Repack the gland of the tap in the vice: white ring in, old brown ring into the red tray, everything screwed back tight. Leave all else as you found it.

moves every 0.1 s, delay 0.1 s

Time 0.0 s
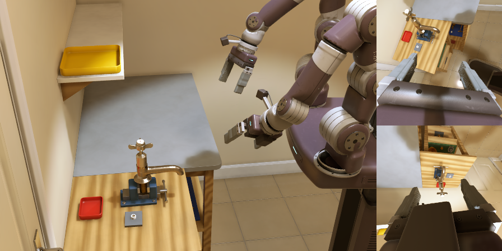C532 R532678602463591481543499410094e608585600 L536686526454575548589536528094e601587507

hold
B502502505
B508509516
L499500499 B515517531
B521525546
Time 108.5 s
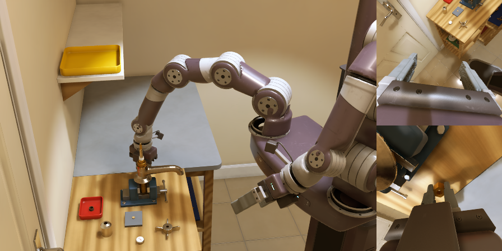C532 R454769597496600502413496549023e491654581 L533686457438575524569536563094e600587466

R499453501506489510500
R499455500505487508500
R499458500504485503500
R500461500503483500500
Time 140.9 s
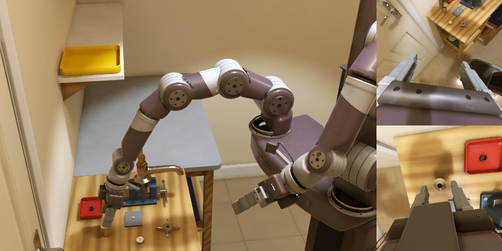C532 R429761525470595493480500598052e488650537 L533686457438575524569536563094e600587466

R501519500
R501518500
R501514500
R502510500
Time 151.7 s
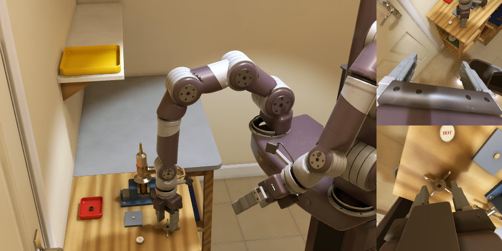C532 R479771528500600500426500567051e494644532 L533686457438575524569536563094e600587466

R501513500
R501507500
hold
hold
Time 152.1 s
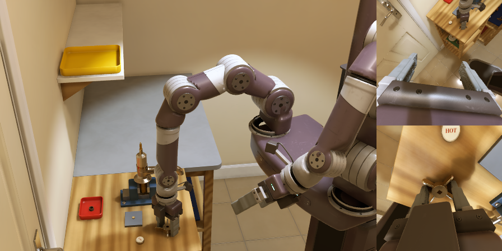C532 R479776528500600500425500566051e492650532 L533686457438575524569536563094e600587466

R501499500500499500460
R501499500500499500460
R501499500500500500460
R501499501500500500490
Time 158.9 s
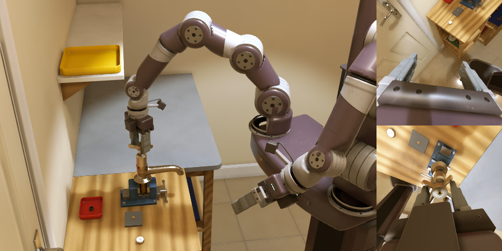C532 R456721570500600500430500572048e503613562 L533686457438575524569536563094e600587466

hold
R501487500
R501475500500499501500
R501471497501499504500
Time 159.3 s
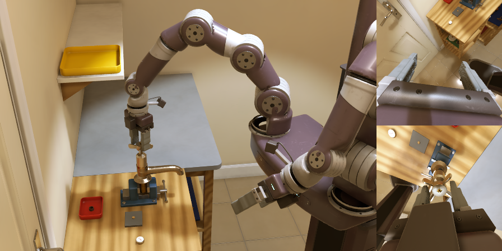C532 R455718570500600500430500572048e504612562 L533686457438575524569536563094e600587466

R500473492501498508500
R499482481501497512500
R498492472501496516494
R498498467500496518500
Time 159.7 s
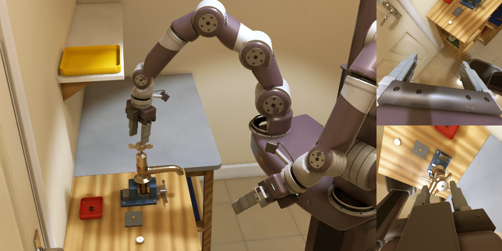C532 R455709565485599502429488569048e512604559 L533686457438575524569536563094e600587466

R498501464499495517500
R500504456499492510500
R502505449499488503500
R502506445499486501500
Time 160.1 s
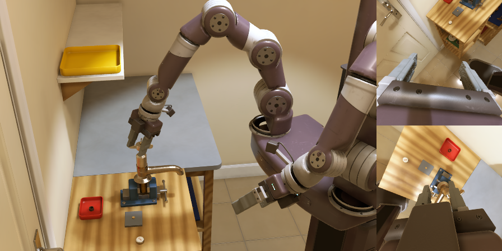C532 R454710547466594499426474562042e517601551 L533686457438575524569536563094e600587466

R502507444499485501500
R502512446500485500500
R503520450500485500500
R502533463501486501500
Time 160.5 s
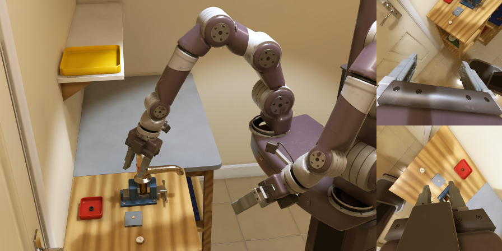C532 R454714523467594492414473544042e515604541 L533686457438575524569536563094e600587466

R502544476502486501500
R502551487503485502500
R502553496504486502500
R502552499504487500500
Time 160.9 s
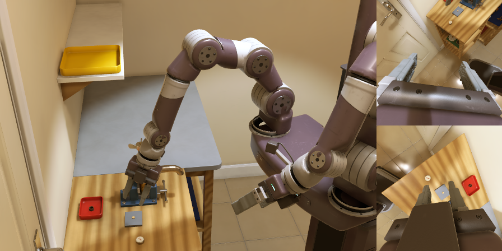C532 R454731515467594488408471526042e506617533 L533686457438575524569536563094e600587466

R503550501505488498500
R504543502506492493500
R505537503507495487500
R505534503507496484500
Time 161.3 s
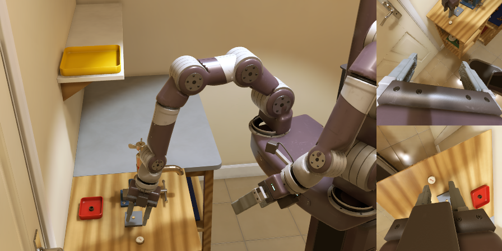C532 R455753514474596491404474508042e497634529 L533686457438575524569536563094e600587466

R505531502506497485500
R504525502505497488500
R503518502503498492500
R502509501
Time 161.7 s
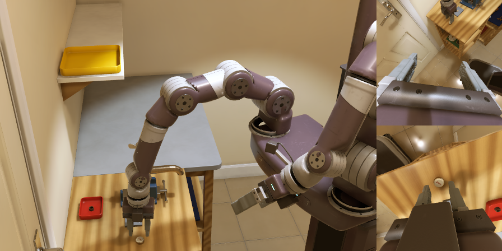C532 R457767515497600499400497501042e491648527 L533686457438575524569536563094e600587466

R501502500500500499500
hold
hold
R501507500
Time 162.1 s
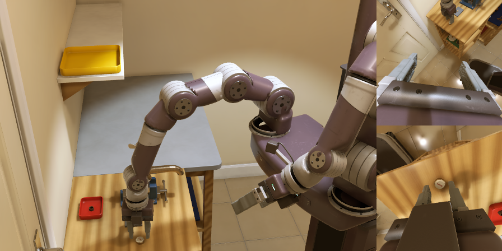C532 R457769515500600500400500500042e490652527 L533686457438575524569536563094e600587466

R501514500
R500514501
R500509501
R501504500500500501500
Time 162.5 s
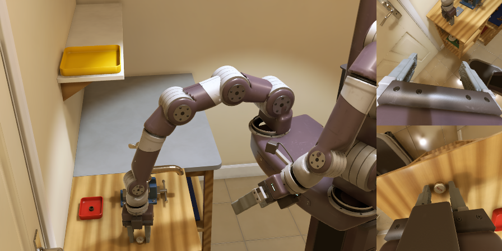C532 R457775515500600500400500500042e489656527 L533686457438575524569536563094e600587466

hold
hold
hold
R501499501500500500460
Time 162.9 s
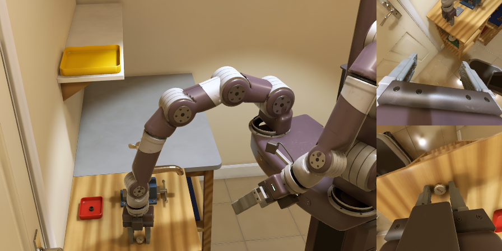C532 R457776515500600500400500500042e489657527 L533686457438575524569536563094e600587466

R501499501500500500460
R501499500500500500467
hold
hold
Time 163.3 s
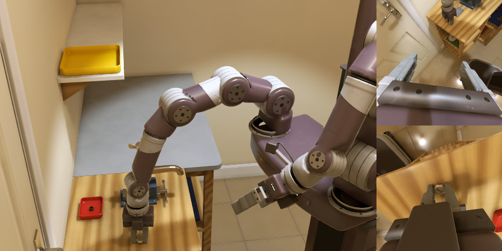C532 R457776515500600500400500500025e489657527 L533686457438575524569536563094e600587466

hold
R500489500499500502500
R499478500498500505500
R498470500497501509500
